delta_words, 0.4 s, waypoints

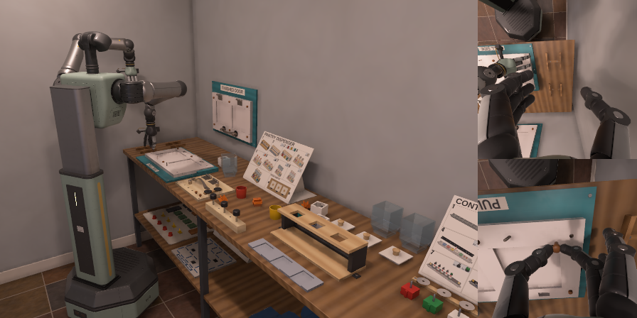R -581 710 2355, -1 100 1, -56 -1 83, 9, tips 0 -15 145, 23 78 145, 0 11 146, -23 78 145. L -733 347 2547, 0 100 -1, -45 1 90, 76, tips 0 48 145, 23 -46 147, 0 -46 146, -23 -46 147. Base. Camera 1619, 0 32 95, 100 0 0

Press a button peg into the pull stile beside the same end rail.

R left 18 down 17 away 31 cw 1 close 9t500509497i500500500m500487495r500500500 L right 0 tipaway 0 open 1t500500500i500500500m500500500r500500500 B499500500
